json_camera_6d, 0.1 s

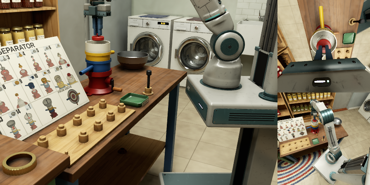R -182 -267 1243, -3 94 34, 91 16 -38, 11. Base. Camera 451, 3 -94 -34
{"arm": {"position": [-0.182, -0.267, 1.243], "rotation": [0.408, -0.303, 0.861, 0.913, 0.162, -0.375], "gripper": 0.011}, "base": [0.000, 0.000, 0.000]}

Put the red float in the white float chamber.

{"arm": {"position": [-0.182, -0.263, 1.245], "rotation": [0.407, -0.303, 0.862, 0.913, 0.162, -0.375], "gripper": 0.008}, "base": [0.000, 0.000, 0.000]}
